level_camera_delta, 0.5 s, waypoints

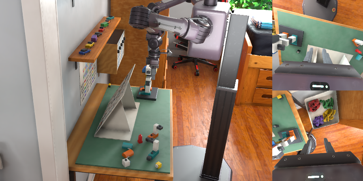R 131 704 2095, 0 100 0, 28 0 96, 44. L 130 723 1647, 0 100 0, 3 0 -100, 32. Base. Camera 954, 2 45 89, 100 -4 0

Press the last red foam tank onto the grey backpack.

R500499499 L498581316500471500500 B500500500
